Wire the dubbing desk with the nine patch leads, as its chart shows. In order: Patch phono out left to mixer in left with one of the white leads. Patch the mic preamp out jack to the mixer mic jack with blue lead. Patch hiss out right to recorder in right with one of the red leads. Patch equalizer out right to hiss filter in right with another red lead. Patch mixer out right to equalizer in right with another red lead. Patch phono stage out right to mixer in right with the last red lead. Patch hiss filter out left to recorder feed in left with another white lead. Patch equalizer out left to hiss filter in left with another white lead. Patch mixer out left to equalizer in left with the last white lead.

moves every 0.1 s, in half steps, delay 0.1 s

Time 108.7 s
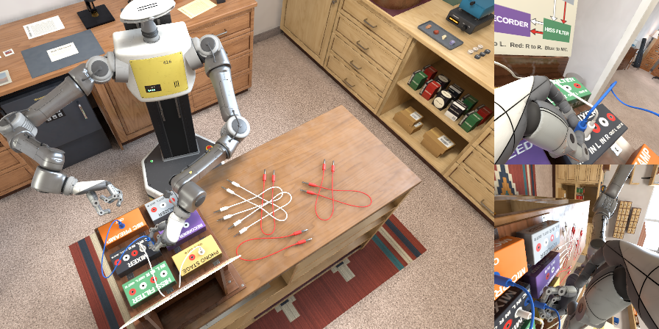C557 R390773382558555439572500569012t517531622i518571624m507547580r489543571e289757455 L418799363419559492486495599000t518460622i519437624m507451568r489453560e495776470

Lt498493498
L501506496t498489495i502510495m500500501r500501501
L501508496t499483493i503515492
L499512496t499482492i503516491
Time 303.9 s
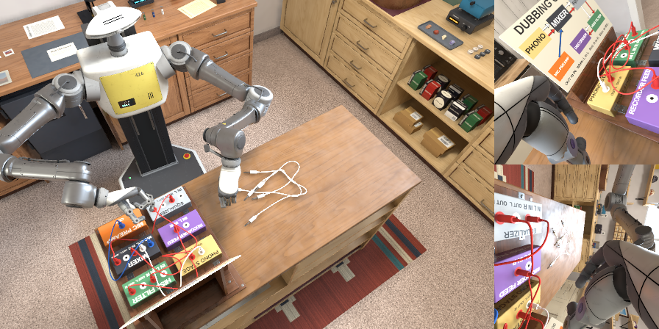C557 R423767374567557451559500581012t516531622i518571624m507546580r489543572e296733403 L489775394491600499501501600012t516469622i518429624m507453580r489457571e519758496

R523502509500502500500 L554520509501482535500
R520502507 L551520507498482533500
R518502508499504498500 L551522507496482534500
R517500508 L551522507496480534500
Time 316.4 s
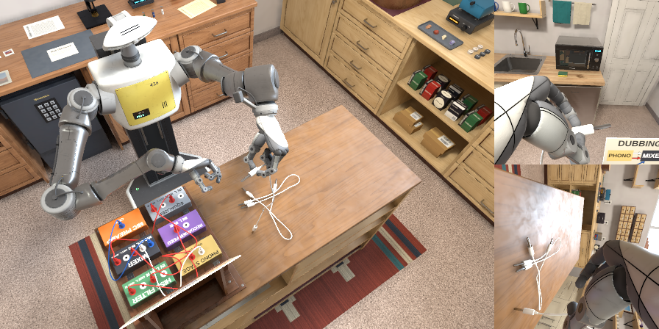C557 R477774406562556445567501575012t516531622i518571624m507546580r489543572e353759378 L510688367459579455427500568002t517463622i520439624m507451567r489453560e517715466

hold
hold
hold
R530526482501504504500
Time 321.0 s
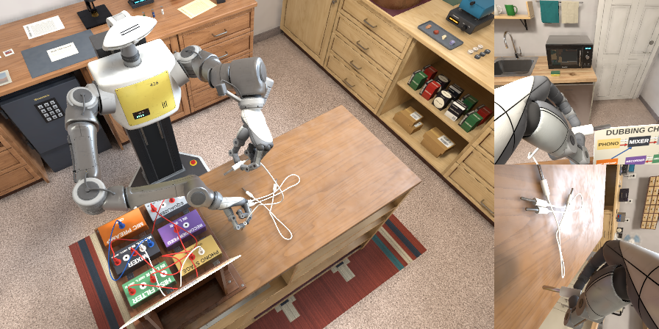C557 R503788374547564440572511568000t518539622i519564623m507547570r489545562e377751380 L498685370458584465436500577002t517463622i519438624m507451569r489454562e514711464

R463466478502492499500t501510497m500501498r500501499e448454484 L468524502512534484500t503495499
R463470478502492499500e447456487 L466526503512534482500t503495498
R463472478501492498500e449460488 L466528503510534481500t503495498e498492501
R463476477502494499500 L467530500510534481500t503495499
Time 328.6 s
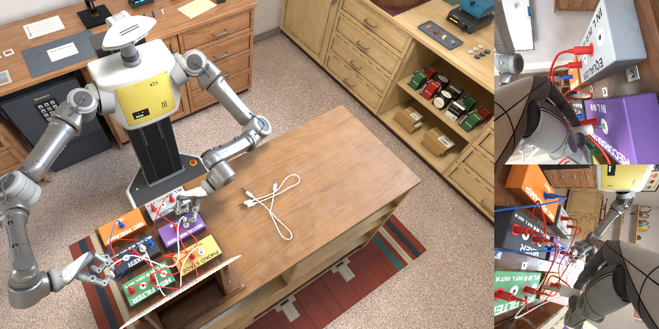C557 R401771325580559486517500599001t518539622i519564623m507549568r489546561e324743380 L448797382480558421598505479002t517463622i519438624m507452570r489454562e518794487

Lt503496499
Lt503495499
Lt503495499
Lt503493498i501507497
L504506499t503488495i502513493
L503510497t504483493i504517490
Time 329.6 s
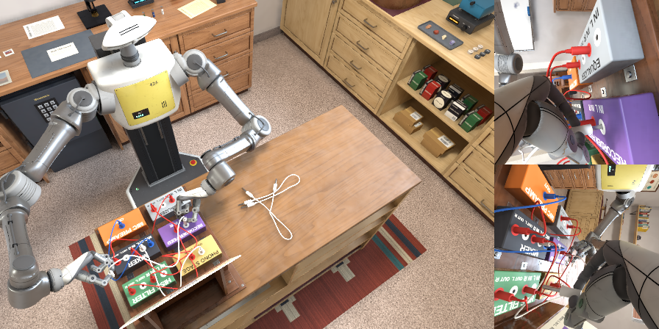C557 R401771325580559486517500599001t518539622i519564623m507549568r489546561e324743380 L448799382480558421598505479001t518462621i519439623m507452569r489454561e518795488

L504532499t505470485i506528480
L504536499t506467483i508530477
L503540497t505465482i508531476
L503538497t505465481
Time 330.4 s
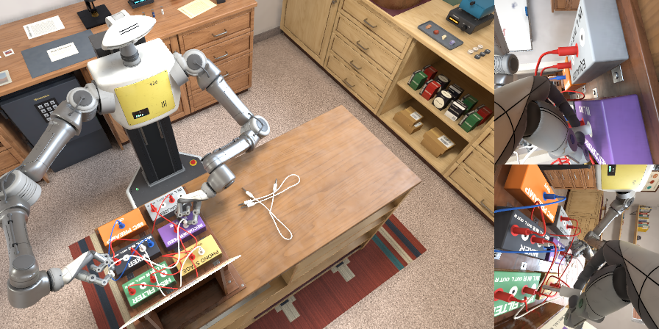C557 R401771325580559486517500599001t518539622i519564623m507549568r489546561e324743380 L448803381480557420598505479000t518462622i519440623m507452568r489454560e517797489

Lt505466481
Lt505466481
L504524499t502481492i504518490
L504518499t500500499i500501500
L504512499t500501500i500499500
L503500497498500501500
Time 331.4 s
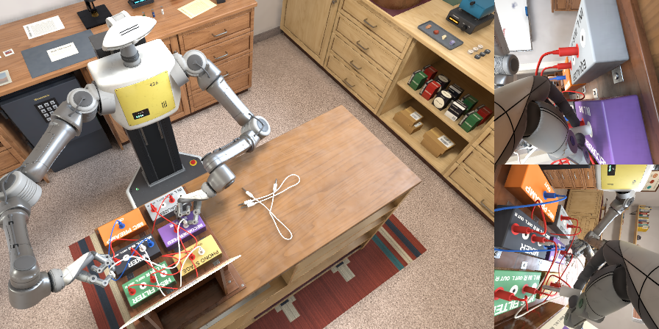C557 R401771325580559486517500599001t518539622i519564623m507549568r489546561e325743380 L448802382480557421598505479004t517464622i519436623m507452568r489454560e518796489

R551516499 L520444522499500498500r500501506
R572530500500496500500 L532428527t500501500m499500507r500501506
R572552498e528520495 L544420528499502498500m499500506r500501506
R555578496498498501500e518528497 L552420526502504499500m500500505
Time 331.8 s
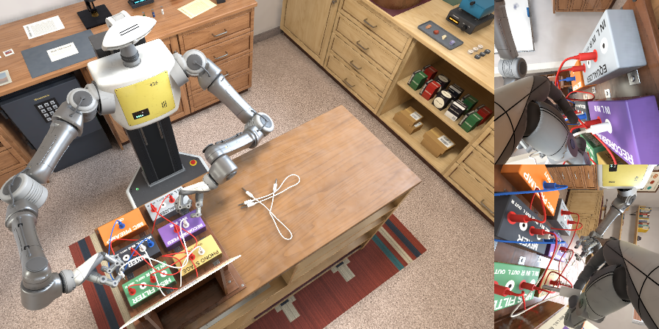C557 R412775325580559489515500599001t518539622i519564623m507549568r489546561e334747378 L452789387481557420598503479013t516469622i518429623m507452576r489456568e525789491

R530586494498498501500e504530501 L555428521501508498500m500500502
R512572497 L553436513503514497500m500500502r500500501
R503544495 L545450507503516497500
R503520495 L530462503501514498500
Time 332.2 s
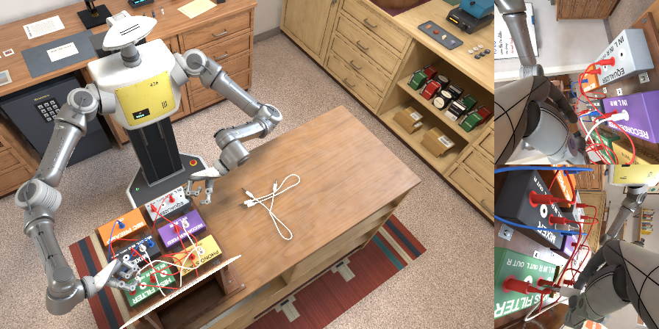C557 R417790325580559489513500599001t518539622i519564623m507549568r489546561e338753378 L462774391477558422596502472012t517469622i518429623m507453580r489456571e531778491

L516478500501508498500
L510492497501504498500
L506500498
hold
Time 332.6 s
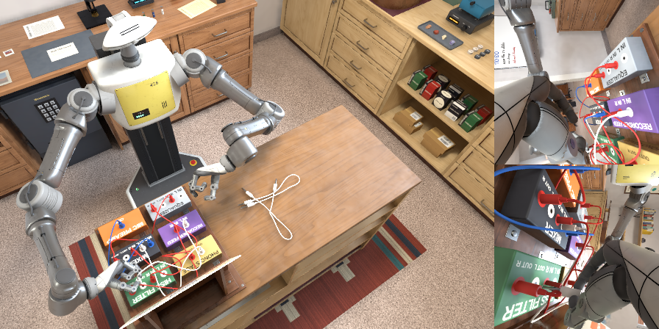C557 R418791325580559489514500599001t518539622i519564623m507549568r489546561e338753378 L465770391474559424594500467012t517469622i518429623m507453580r489456571e531775490

hold
hold
hold
hold
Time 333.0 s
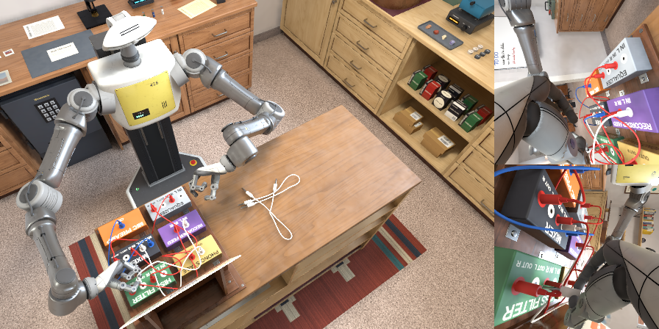C557 R417791325580559489514500599001t518539622i519564623m507549568r489546561e338753378 L465770391474559424594500467012t517469622i518429623m507453580r489456571e531775490

hold
R500508500497500490500
R499514502494500483500
R497518505485500483500e438534516
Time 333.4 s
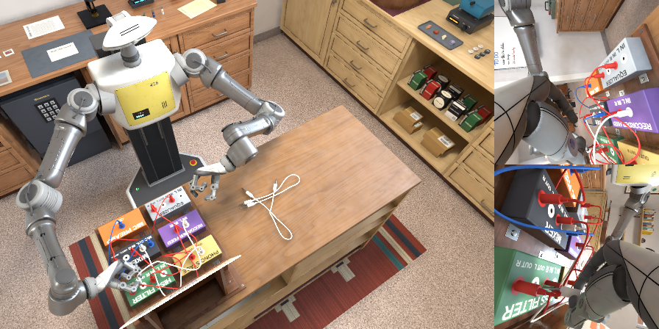C557 R417791326583555488514501599001t518539622i519564623m507549568r489546561e335755379 L465770391474559424594500467012t517469622i518429623m507453580r489456571e531775490

R498518507481498490500e437528520
R500514506484500496500
R502512501491500498500
R503512497
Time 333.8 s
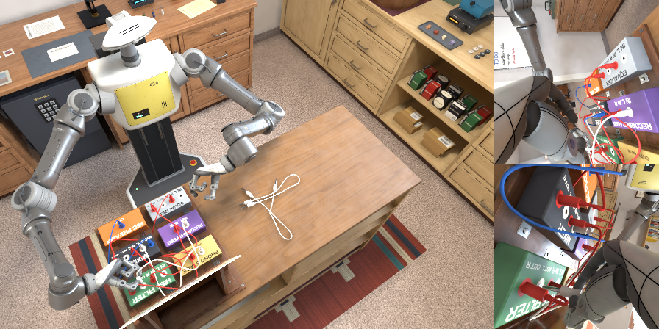C557 R417794327586548483514511598001t518539622i519564623m507549568r489546561e328760381 L465770391474559424594500467012t517469622i518429623m507453580r489456571e531775490

R505512495502500499500
R504512493506500500500
R504510491511500503500
R505508488514500505500
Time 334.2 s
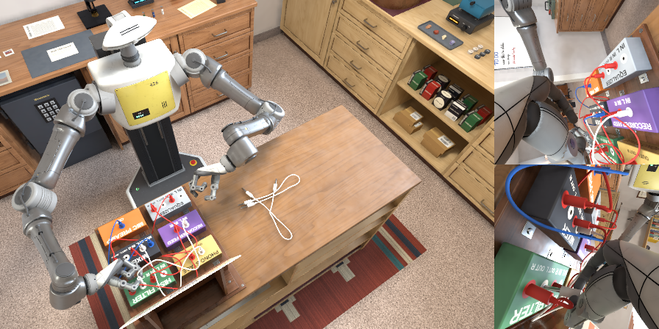C557 R417795327586548484513509599001t518539622i519564623m507549568r489546561e331760380 L465770391474559424594500467012t517469622i518429623m507453580r489456571e531775490

R505510486517500504500
R504512484519500503500
R504512484517500504500
R505512488513500503500
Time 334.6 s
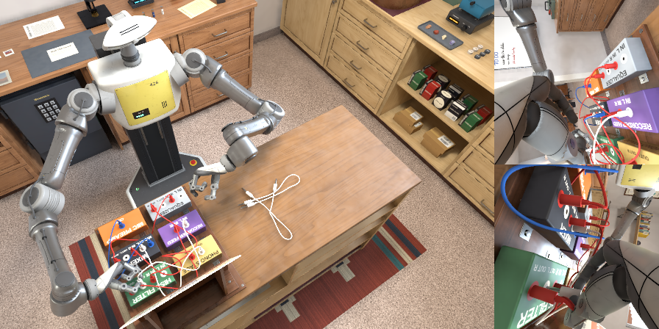C557 R417796325585552490513498599001t518539622i519564623m507549568r489546561e340760378 L465770392474559424594500467012t517469622i518429623m507453580r489456571e531775490

hold
hold
hold
R500508494
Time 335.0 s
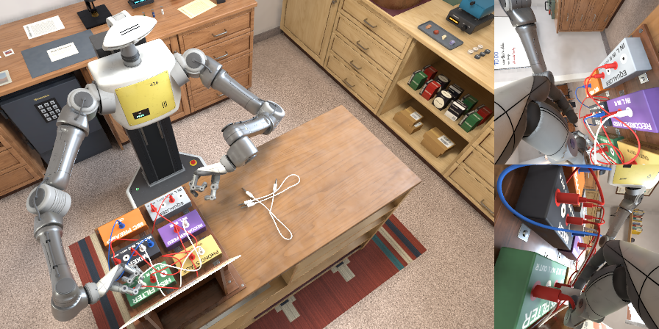C557 R418797325584553492513494599001t518539622i519564623m507549568r489546561e342759378 L465770391474559424594500467012t517469622i518429623m507453580r489456571e531775490

R500512494t502519492i504481490m500500501r500500501
R500518494t504530485i507471481
R500526494t505535481i508468476
R500532494t505534481r500500499
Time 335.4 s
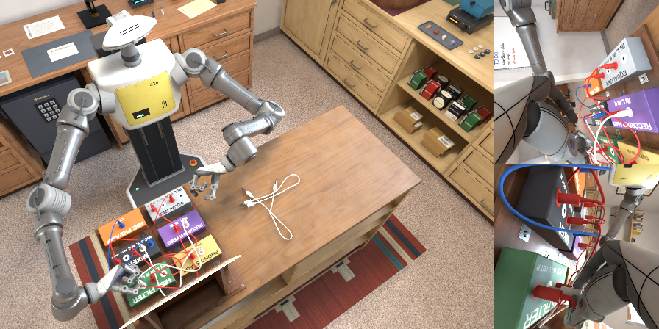C557 R418797325584553492513494599000t518540621i519563623m507549569r489546561e343760378 L465770392474559424594500467012t517469622i518429623m507453580r489456571e531775490

R500536494t505534481m500500499
R502536493t505534481
R500540494t504534482
R500546494502502501500t504534482
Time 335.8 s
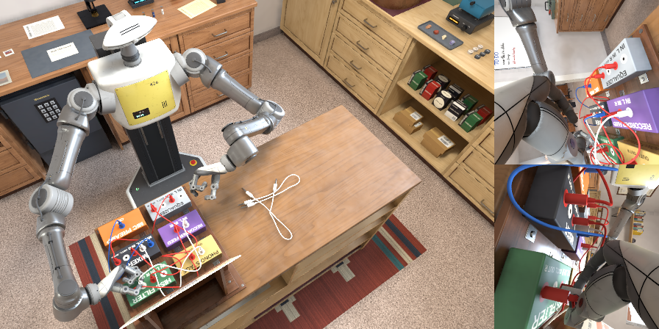C557 R418800325584553492513495599000t518540621i519563623m507549568r489546560e344761378 L465770392474559424594500467012t517469622i518429623m507453580r489456571e531775490

R500550494t504534482 L502504493500500500500
R500546492t504534481
Rt504534482
Rt504534482
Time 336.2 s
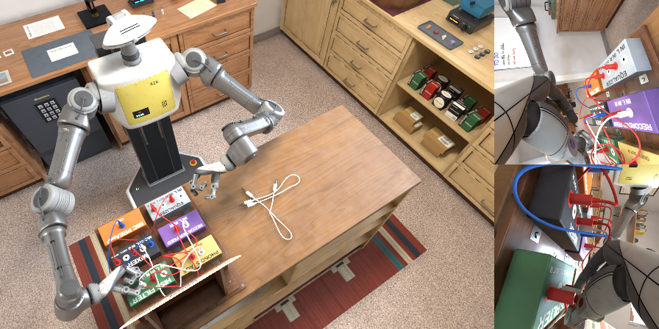C557 R418801325583555491513496599000t518540620i519563622m507549568r489546560e345761378 L465769392474559424594500467012t517469622i518429623m507453580r489456571e531775490

Rt504534482
Rt504533483i507469478
Rt502525489i505476485m500499503r500499502
Rt500506498i502493496m500499506r500498506
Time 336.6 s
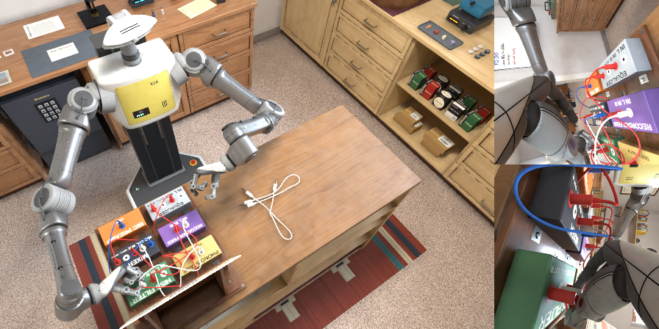C557 R418802325583555491513496599000t518540621i519563622m507548568r489546561e345761378 L465769392474559424594500467012t517469622i518429623m507453580r489456571e531775490

Rt498493501i499506501m500497509r500497508
Rt498491501i498508501m500499508r500498507
Rt499492502i498509502m500501506r500500505
Rt499496501i499505501m500500502 L501502498
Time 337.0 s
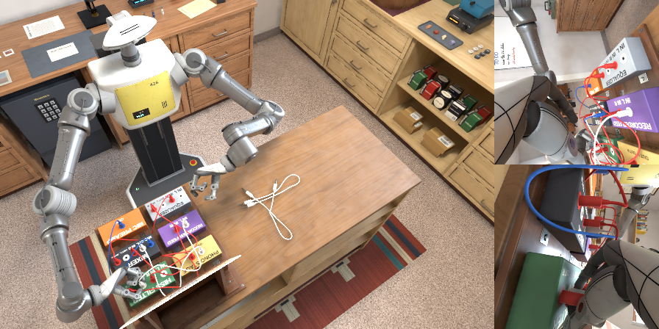C557 R417805324583555492513495599010t517532621i518571624m507546579r489543570e345763379 L465770391474559424594500467012t517469622i518429623m507453580r489456571e531775490

Rt499496502i500501500m500501502
Ri500499500m500500501
R505502495500500500500
R507492494i500499500e465488501
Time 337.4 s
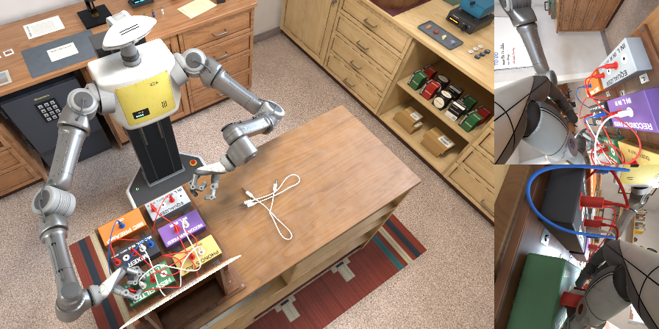C557 R417805325584554491514495599014t516528622i518572624m507547580r489544571e344763379 L465770391474559424594500467012t517469622i518429623m507453580r489456571e531775490

R505484497499500502500
R505482497t500501500
R503484497498498501500t500502500
R503484495
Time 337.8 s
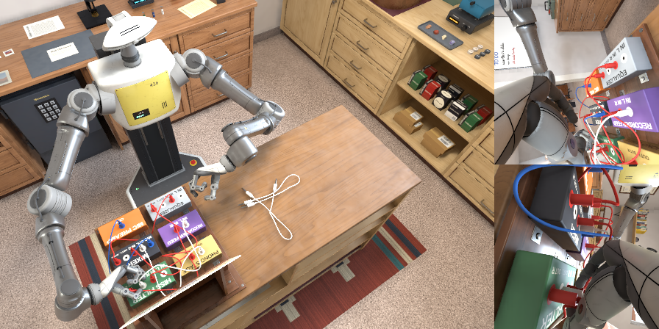C557 R418801325583555491513496599014t516529623i518571624m507547580r489544571e342760378 L465770391474559424594500467012t517469622i518429623m507453580r489456571e532775490

R503486495t500502499
R503488497t500502499
R503494497
R503500495
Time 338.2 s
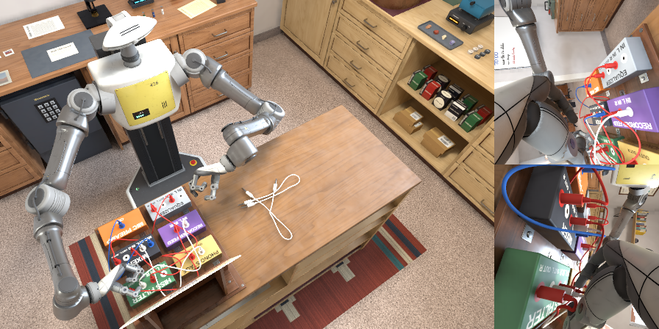C557 R418798325583555491513496599012t516531622i518571624m507547580r489544571e341759378 L465770391474559424594500467012t517469622i518429623m507453580r489456571e531775490

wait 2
Rt500502500i500498500
Rt501505500i501494500
hold
Rt501505500i501494500
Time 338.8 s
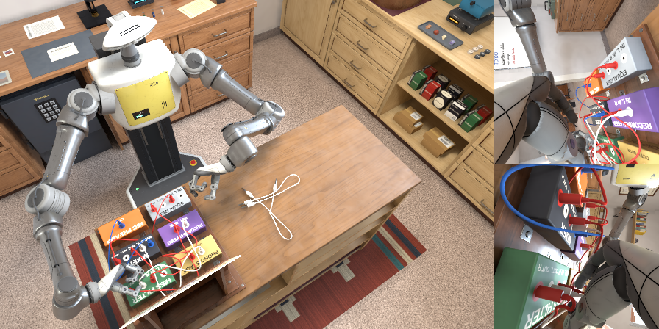C557 R418798325583555491513496599007t517534622i518568624m507547580r489544571e341759378 L465770391474559424594500467012t517469622i518429623m507453580r489456571e531775490

Rt501505500i501494500
Rt501505500i501494500
Rt501505500i500494500
Rt501505500i500494500
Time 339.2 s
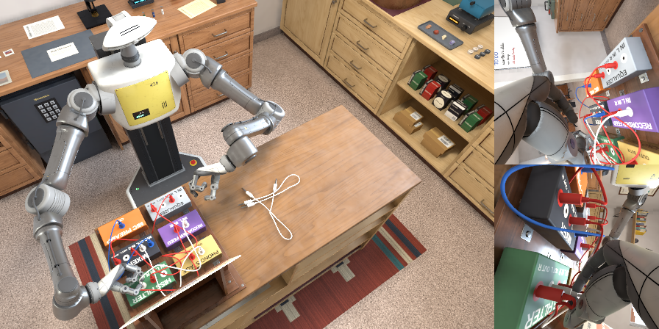C557 R418798325583555492513496599000t518538623i520561624m507547580r489544571e341759378 L465770391474559424594500467012t517469622i518429623m507453580r489456571e531775490

Rt501506500i500499500
R503508495t501504499i501496498
R503516495t501509496i502491495m500500497r500500498
R501520496t501513495i502486493r500500497
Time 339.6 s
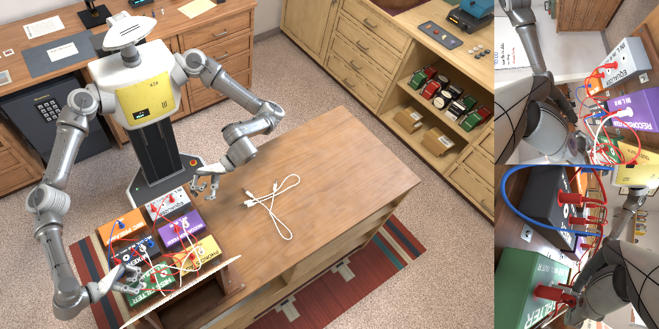C557 R418798325583555492513496599000t518540623i519559625m507547580r489544571e342759378 L465770391474559424594500467012t517469622i518429623m507453580r489456571e532775490

R500524494t501514495i502487493m500500496r500500497
R500528494501502502500t502514495m500500497r500500497
R500532492t501514495m500500497r500500497
R500530492t501514495m500500497r500500497
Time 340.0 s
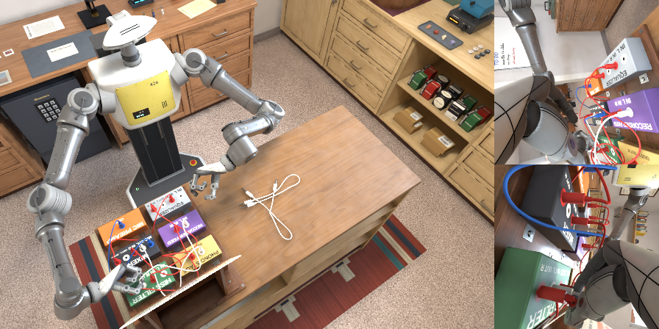C557 R418799325583555491513497599000t518540622i519557624m507547575r489544567e342760378 L465769392474559424594500467012t517469622i518429623m507453580r489456571e531775490

Rt501514495m500500497r500501497
Rt501514495m500500497r500501497
Rt501513495m500500497r500501497
Rt501513496
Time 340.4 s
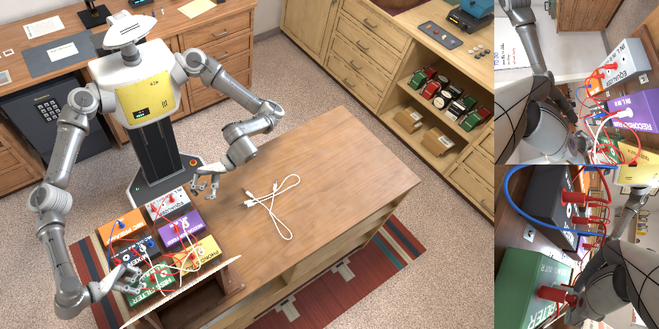C557 R418799325583555491513497599000t518540622i519557623m507547572r489545563e343760378 L465770392474559424594500467012t517469622i518429623m507453580r489456571e531775490

R500524494t500508497i501494496m500500501r500500501
R500516494t499498499i499505499m500500502r500499506
R501510496t498492500i498513500m499500508r500500507 L509498496
R501504496500500500500t498491501i498513501m499501505r500499506 L517494502
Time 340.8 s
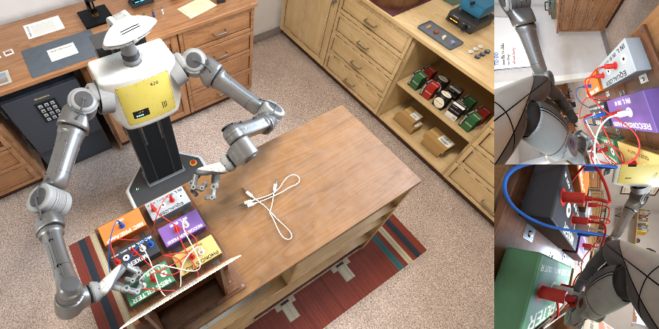C557 R418799325582556491513497599000t518538621i519560622m507547572r489544566e342760378 L465770391474559424594500467012t517469622i518429623m507453580r489456571e532775490

R503498497t499492501i499510501m500501504r500499504 L527492508506496498500
R503492497t499494500i500503500m500500502 L534496512514490496500
R497472495m500500502 L538502511521484494500
R488446495t500499500i500499500m500500502e455468501 L537506509525478493500
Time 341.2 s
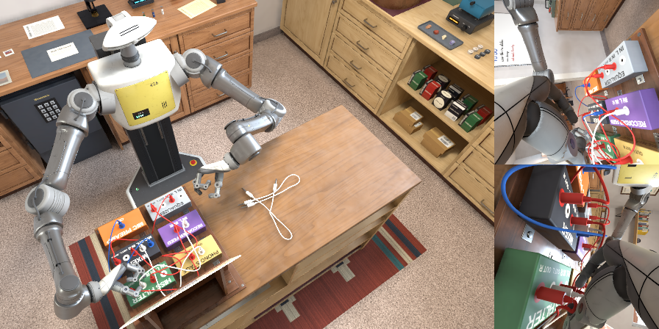C557 R418798325582556491513497599015t516528622i518572623m507547578r489543571e340759378 L471768393478564426596500472012t517469622i518429623m507453580r489456571e534770492

R482424494t501502500i500499500e451456500 L537508507530476494500
R482416494e453452502 L537510507531476494500
R488422495 L537514507532476496500
R495432497500500500500t500501500 L537516507531474498500
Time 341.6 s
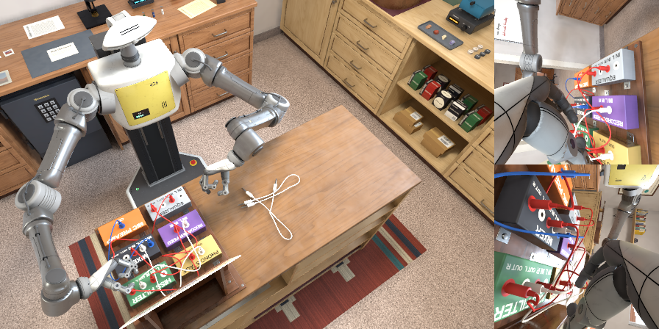C557 R414782325582556491513497599013t516530622i518571623m507547580r489543571e335750378 L478770396493579439599500488012t517469622i518429623m507453580r489456571e537763492

R502442501500504500500t500501500 L537520509531476498500
R508448506500508500500 L539518506531476500500
R511452510498510501500 L537520507532476502500
R514456513498512499500 L537520507532476502500
